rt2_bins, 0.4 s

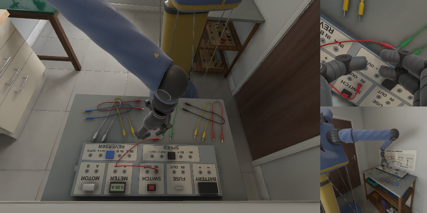R 706 -412 122, 1 -13 -99, -31 94 -13, 19, tips 0 -22 158, 15 20 160, -15 20 160. Base. Camera 961 -482 793, -49 17 -86, 21 97 8

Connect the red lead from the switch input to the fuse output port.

0 121 126 90 132 126 64 222 128 128 128 128 128 128 128 128 128 128 128 128
